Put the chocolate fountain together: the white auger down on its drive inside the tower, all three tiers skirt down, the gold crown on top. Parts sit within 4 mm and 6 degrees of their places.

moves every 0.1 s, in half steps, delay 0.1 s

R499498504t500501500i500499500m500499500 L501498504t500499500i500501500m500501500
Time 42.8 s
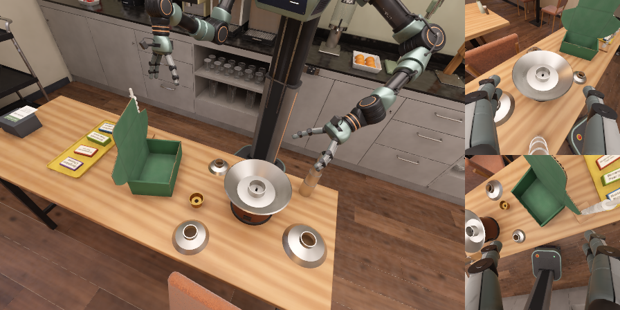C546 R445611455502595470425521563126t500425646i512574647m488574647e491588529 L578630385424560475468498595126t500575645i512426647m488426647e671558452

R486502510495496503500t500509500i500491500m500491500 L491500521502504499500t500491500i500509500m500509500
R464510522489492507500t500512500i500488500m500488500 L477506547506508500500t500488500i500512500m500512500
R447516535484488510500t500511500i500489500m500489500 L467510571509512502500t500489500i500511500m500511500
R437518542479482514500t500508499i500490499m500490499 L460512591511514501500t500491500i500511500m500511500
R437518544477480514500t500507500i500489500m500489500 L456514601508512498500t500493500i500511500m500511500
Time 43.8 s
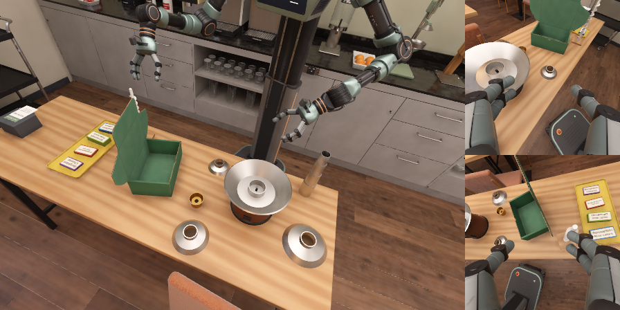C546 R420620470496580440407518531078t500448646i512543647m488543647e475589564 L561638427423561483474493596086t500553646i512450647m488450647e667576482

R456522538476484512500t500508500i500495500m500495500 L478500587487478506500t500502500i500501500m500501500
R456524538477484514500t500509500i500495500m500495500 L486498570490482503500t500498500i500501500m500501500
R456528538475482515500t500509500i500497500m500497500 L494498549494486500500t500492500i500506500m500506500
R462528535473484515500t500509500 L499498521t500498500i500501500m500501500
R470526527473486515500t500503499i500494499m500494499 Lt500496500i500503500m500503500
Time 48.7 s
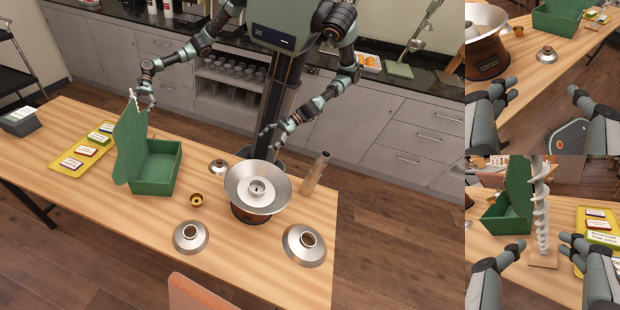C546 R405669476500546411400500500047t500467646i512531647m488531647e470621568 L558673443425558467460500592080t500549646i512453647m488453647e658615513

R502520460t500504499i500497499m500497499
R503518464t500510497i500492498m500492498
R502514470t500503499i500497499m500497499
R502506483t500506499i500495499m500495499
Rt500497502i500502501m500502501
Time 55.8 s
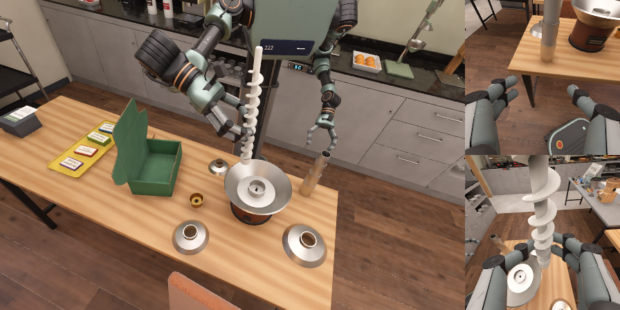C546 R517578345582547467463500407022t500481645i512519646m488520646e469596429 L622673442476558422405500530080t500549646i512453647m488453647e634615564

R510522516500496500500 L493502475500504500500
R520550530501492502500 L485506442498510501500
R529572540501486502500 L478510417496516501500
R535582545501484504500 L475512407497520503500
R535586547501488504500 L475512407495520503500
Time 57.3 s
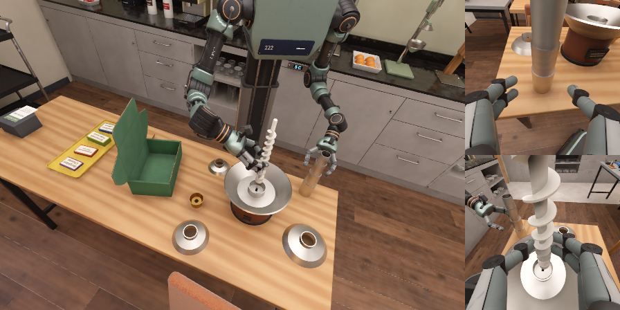C546 R540637375585550484482499402022t500481645i512519646m488520646e478626461 L611679410457552426414500550080t500549646i512452647m488452647e625634530

R503536505
R501532502501500502500
R501528502
R501520502
R499510502
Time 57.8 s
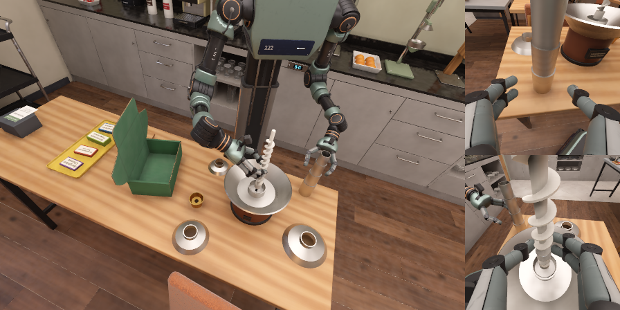C546 R540646375585551484482500402022t500481645i512519646m488520646e480628462 L611679410457552426414500550080t500549646i512452647m488452647e625634530

R499504502
hold
hold
R501498502
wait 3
R499500502
R499502502498498501500
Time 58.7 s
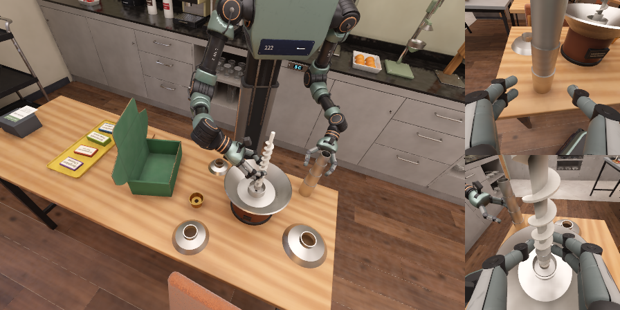C546 R540647375585551484482499402022t500481645i512519646m488520646e480628463 L611679410457552426414500550080t500549646i512452647m488452647e625634530

R499506502
R501508502
R501508504
R501508504
R501510502
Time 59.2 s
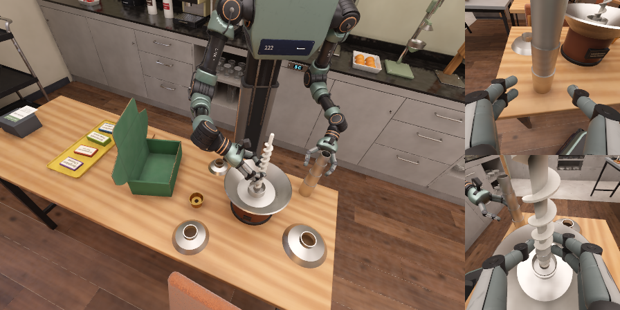C546 R540649376585551485483499401022t500481645i512519646m488520646e480628463 L611679410457552426414500550080t500549646i512452647m488452647e625634530

R501510502
R501508502
R501506502
R501504502
hold
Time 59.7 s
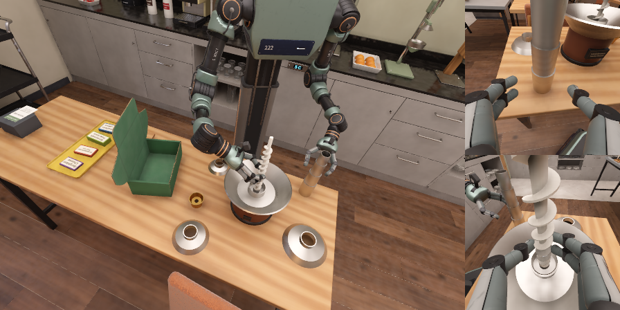C546 R540652375585551485483499401022t500481645i512519646m488520646e481629463 L611679410457552426414500550080t500549646i512452647m488452647e625634530

hold
L493510487
L483522474t500496500i500504500m500504500
L477526467t500495500
L477524467i500505500m500505500
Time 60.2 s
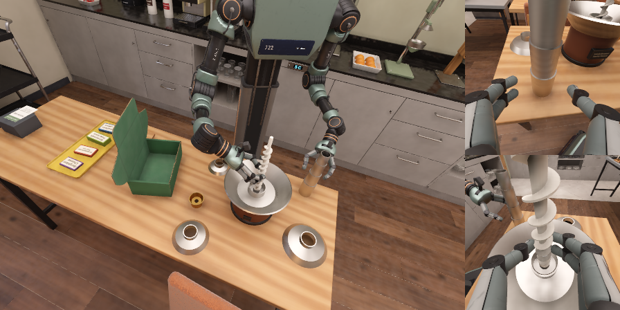C546 R540652375585551485483499401021t500481645i512519646m488520646e481629463 L608683405457552426414500550075t500547646i512455647m488455647e621636525

L479524466i500505500m500505500
L481522468t500498500
L484520471
L486516477i500502500m500502500
L492510486t500493499i500507499m500507499
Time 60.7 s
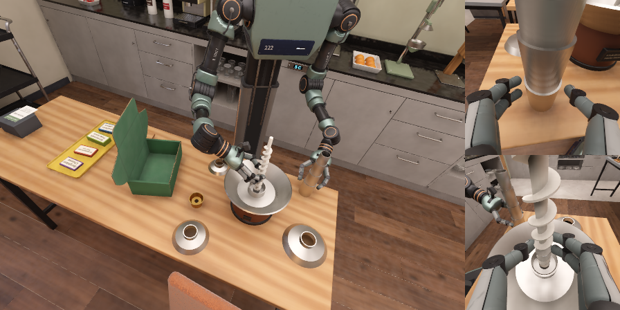C546 R540652375585551485483499401021t500481645i512519646m488520646e481629463 L603689396457552426414500550067t500544646i512459647m488459647e616637515

Lt500499500i500501500m500501500
L501498502t500493499i500505499m500505499
Rt500518493i500485494m500485495 Lt500496500i500504500m500504500
Rt500506498i500495499m500495499 Lt500495500i500505500m500505500
Rt500499500i500501500m500501500 Lt500495500i500505500m500505500
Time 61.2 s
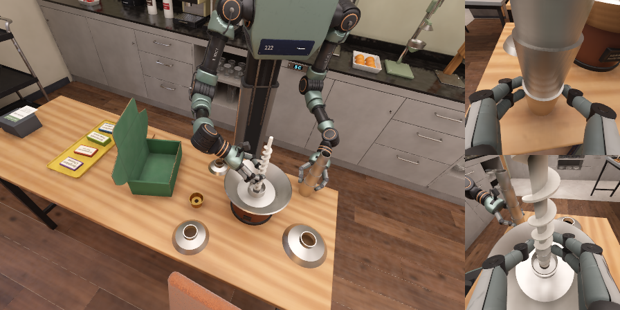C546 R540652375585551485483499401022t500481645i512520646m488520646e481629463 L602689395457552426414500550054t500537646i512466646m488465646e616637514

Rt500498500i500502500m500502500 Lt500495500i500505500m500500501
Rt500497500i500503500m500503500 Lt500495499i500503500m500503500
Rt500497500i500503500m500503500 Lt500485497i500510498m500511498
Ri500503500m500503500 Lt500476493i500518496m500520495
Rt500497500i500502500m500501500 Lt500474492i500520495m500521495
Rm500501500 Lt500473492i500522495m500522495
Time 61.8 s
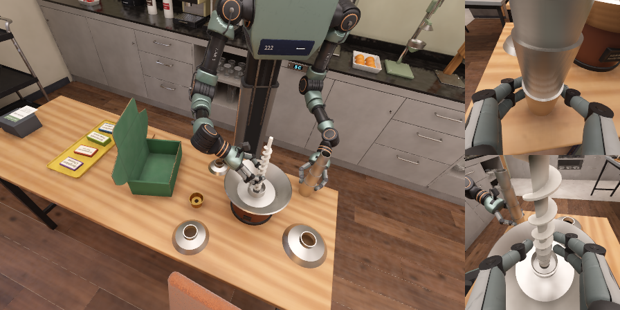C546 R540652375585551485483499401031t500476645i512524646m488525646e481629463 L602689395457552426414500550049t500533645i512468646m488467646e616637514

Rt500498500i500501500
R497496503t500495500i500504500m500504500 L501494502t500474492
R475486507t500487500i500512500m500512500 L501474502
R451478511t500481500i500519500m500518500 L501450502
R442474513i500516500 L501430498
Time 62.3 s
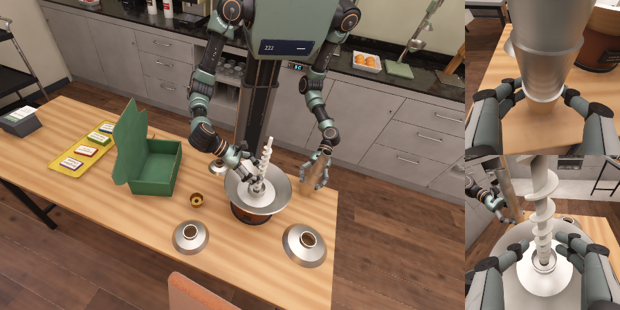C546 R535650376584551485483499401053t500464646i512534647m488534647e476627464 L603685395457552426414500550049t500533645i512468646m488467647e615636515

R447478512m500510500 L502418493
R462486506501508502500 L503404489498502501500
R475494498501516504500 L506392484
R475502490502524508500 L507386481500502500500
R469504483501530512500 L506390484500504500500
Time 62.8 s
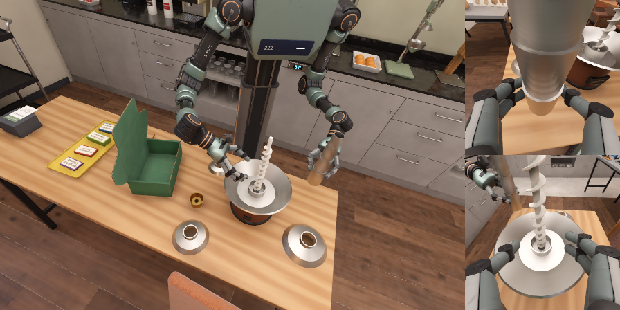C546 R524648376581554476472499404072t500455645i512544646m488544647e465623469 L603659392456552427414500551049t500533645i512468646m488467647e615637513

R462506481501534512500 L504388484
R459508480503536512500 L504386484
R461510479505536511500 L504390484500502500500
R461510477505536511500 L506386482
R460510475505534511500 L506390484500502500500
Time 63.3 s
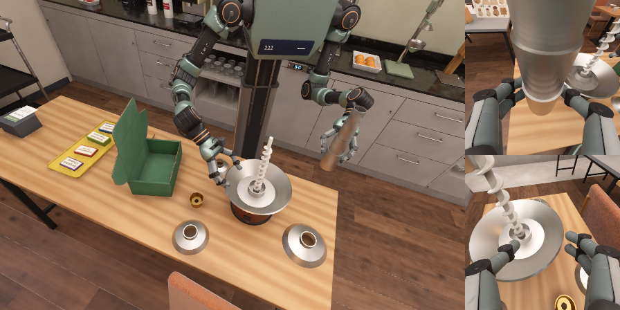C546 R512651369563564455443498418072t500455645i512544646m488544647e459621473 L604629387455552428415500553049t500533645i512468646m488467647e617636498

R460512475505534511500 L506388484
R460512475505536511500 L506386484498502501500
R461512477507536511500 L506388484
R461514477509536510500 L506386484500502500500
R461518477509534510500 L504390484
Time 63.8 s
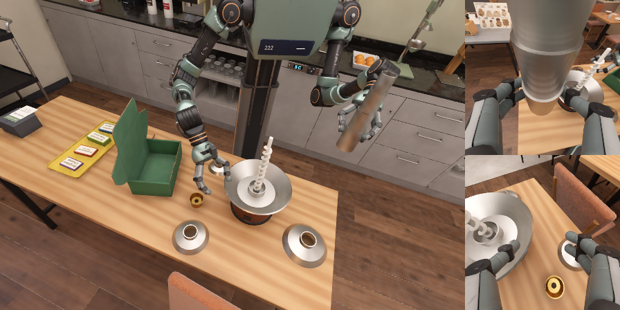C546 R501655362539572443420496441072t500455645i512544646m488544647e461622473 L606599381454552428416500554049t500533645i512468646m488467647e622629475

R460524475509534510500 L504388482
R462530475511534510500 L504396484498502501500
R467536476513534509500 L504414491
R469542475513534509500 L505436495
R471548475514534507500 L504466499
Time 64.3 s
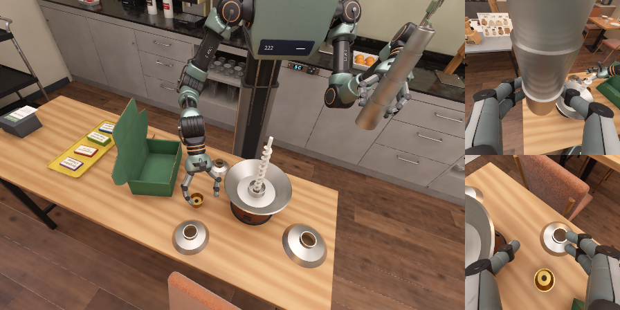C546 R490665354514581443405494468072t500455645i512544646m488544647e471626467 L606575377453552429417500555049t500533645i512468646m488467647e626615455

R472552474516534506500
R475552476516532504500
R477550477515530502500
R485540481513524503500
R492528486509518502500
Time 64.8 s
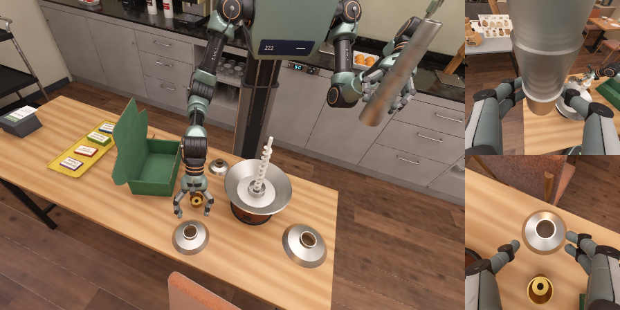C546 R483680347497589454400494496072t500455645i512544646m488544647e482625454 L606574377453552428417500555049t500533645i512468646m488467647e627614454

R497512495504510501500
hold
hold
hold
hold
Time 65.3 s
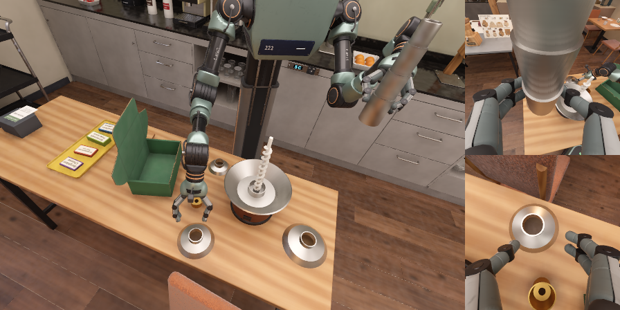C546 R482682346495590456400494500072t500455645i512544646m488544647e484624452 L606574377453552428417500555049t500533645i512468646m488467647e627614454

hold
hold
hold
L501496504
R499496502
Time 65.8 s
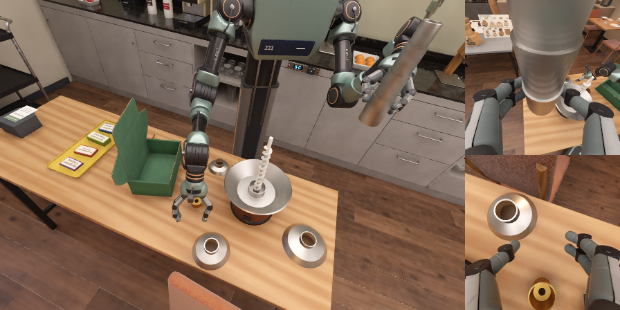C546 R482682346495590456400494500072t500455645i512544646m488544647e484624452 L606574377453552428417500555049t500533645i512468646m488467647e627614454

R488486503492500502500
R476470502484500502500
R464456503476500502500
R453446504469500502500
R453444504468500502500
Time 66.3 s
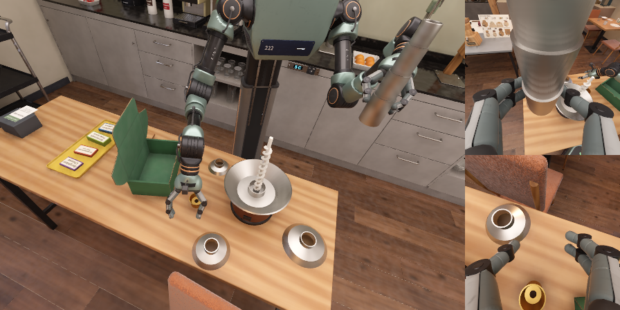C546 R474673346493581441400492501072t500455645i512544646m488544647e475625461 L606574377453552429417500555049t500533645i512468646m488467647e627614454

R453442504468498502500
R453444504468498504500
R457448503470500504500
R466456503474500503500
R476466504480500501500
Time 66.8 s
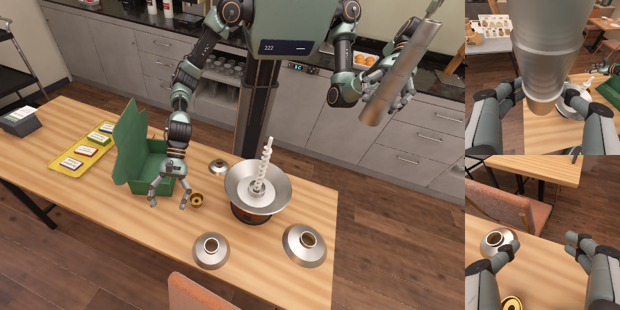C546 R462659346491561422401489503072t500455645i512544646m488544647e460621472 L606574377453552428417500555049t500533645i512468646m488467647e627614454

R486480504
R496490501496500501500
hold
hold
R501498504
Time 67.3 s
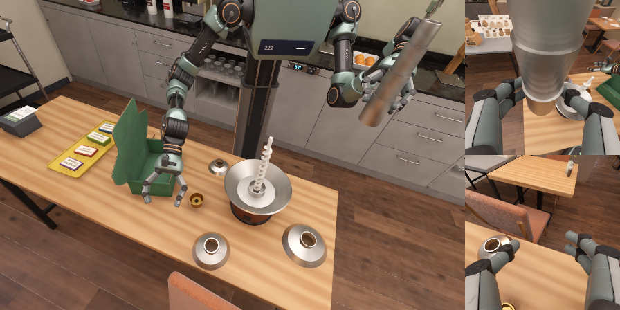C546 R461657346491558419401489503072t500455645i512544646m488544647e457620473 L606574377453552428417500555049t500533645i512468646m488467647e627614454

B501502509
B503505525
B505508541
B506509548
B506509545
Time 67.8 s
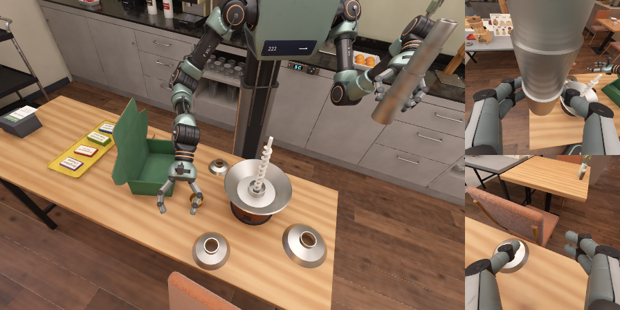C546 R483657335500557418401489493072t500455645i512544646m488544647e466620461 L624574381461552424411500546049t500533645i512468646m488467647e637614461

B504506531
Li500521494m500522494
hold
hold
hold
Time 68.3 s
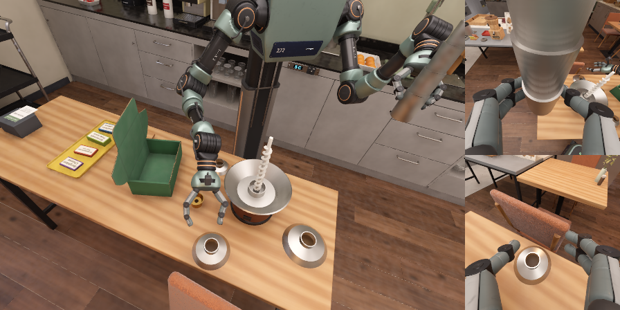C546 R494657331504557418401489488072t500455645i512544646m488544647e471620456 L633573385465552422409501541049t500533645i512468646m488467647e641614464

hold
hold
hold
hold
L497494505500500500500
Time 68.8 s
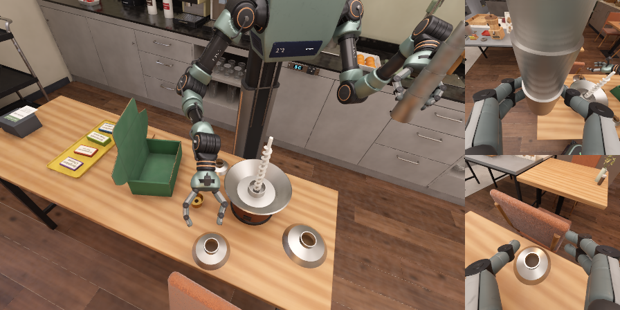C546 R495657331504558418401489488072t500455645i512544646m488544647e471620456 L634574384465552422409500541048t500533645i512468646m488467647e641614464

hold
R503502503502500499500
R508514506511500501500
R509528512519500501500
R512538515527500501500
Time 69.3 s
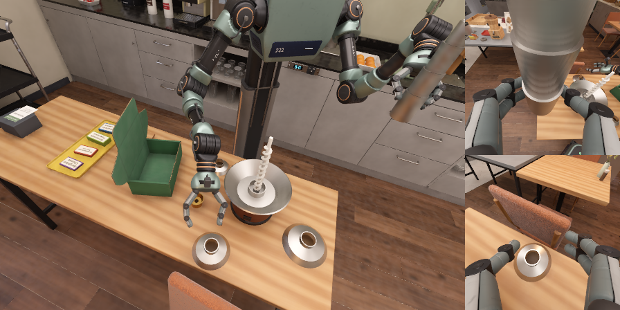C546 R495661332504564423401490487072t500455645i512544646m488544647e473621454 L633574384465552422409500541048t500533645i512468646m488467647e641614464

R512546515532500502500
R514550513532500504500
R513550511532498502500
R513548509532498502500
R512542507528500503500
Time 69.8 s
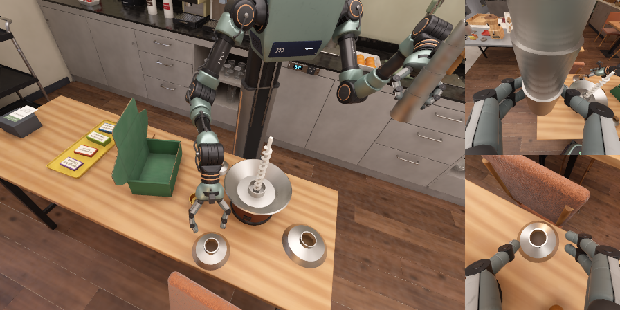C546 R499675335503583445402493483072t500455645i512544646m488544647e483622446 L633574384465552422409500541048t500533645i512468646m488467647e641614464

R509534504521500503500
R504524501515500500500
R502510501508500500500
hold
hold
